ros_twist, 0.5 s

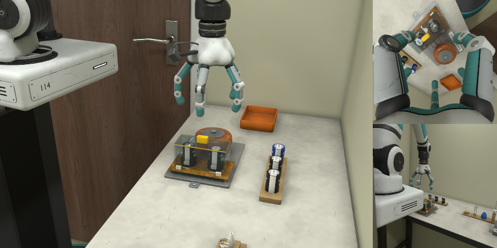R 452 170 169, 0 0 -100, -9 100 0, 123, tips 0 -72 147, 65 -21 147, 40 55 147, -40 55 147, -65 -21 147. Base. Camera 758 -589 473, -40 82 -41, 90 44 0

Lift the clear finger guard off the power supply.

twist: {linear: {x: 0.003, y: -0.092, z: -0.056}, angular: {x: 0.00, y: 0.00, z: 0.09}}
gripper: {position: 0.087}
thumb: {thumb_x: 0.000, thumb_y: 0.027, thumb_z: 0.000}
index: {index_x: -0.031, index_y: 0.009, index_z: 0.000}
middle: {middle_x: -0.021, middle_y: -0.026, middle_z: 0.000}
ring: {ring_x: 0.021, ring_y: -0.026, ring_z: 0.000}
little: {little_x: 0.031, little_y: 0.010, little_z: 0.000}
cmd_vel: {linear: {x: 0.000, y: 0.000}, angular: {z: 0.000}}
